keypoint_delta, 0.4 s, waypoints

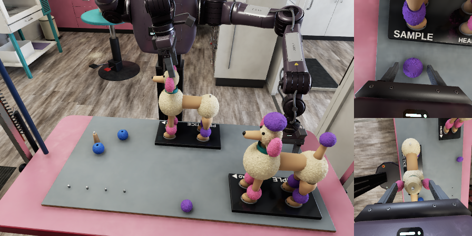R -13 370 725, 21 98 -2, -9 0 -100, 81. L 388 661 566, -3 95 -31, -100 0 9, 74. Base. Camera 703, 0 63 77, 100 0 0

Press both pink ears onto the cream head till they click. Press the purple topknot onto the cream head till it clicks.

R501518502500501500500501500 L500511501535500496463500503 B500500500
